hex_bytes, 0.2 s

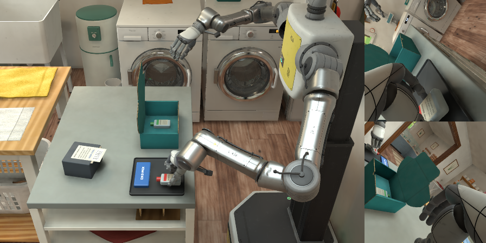R -9 876 1714, -42 90 -11, -58 -36 -74, 32, tips 15 27 134, 25 75 135, 7 75 135, -11 75 131. L -36 1046 1091, -40 92 1, -1 0 -100, 25, tips 13 -19 134, 18 -75 135, 7 -47 75, -11 -44 66. Base. Camera 1084, 0 59 81, 100 0 0

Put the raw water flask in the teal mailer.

800800800800800800B0980080080080080080080080080080080080075C6E5708800800800E647FB83280E7FE7D58178008007EA8007F97E8800800800
